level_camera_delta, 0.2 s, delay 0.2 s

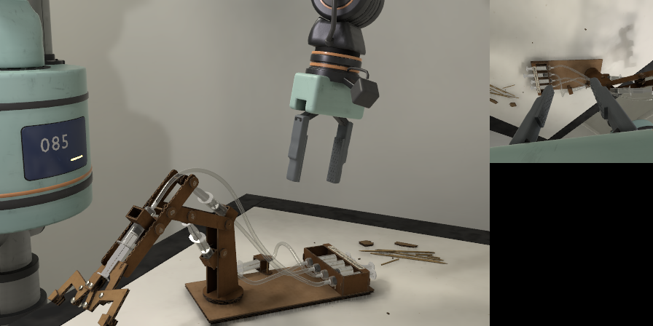R 92 177 682, -15 99 -7, -82 -16 -54, 58. Camera 356, 0 23 97, 100 -1 0

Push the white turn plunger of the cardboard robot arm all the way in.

R570564558496521504500
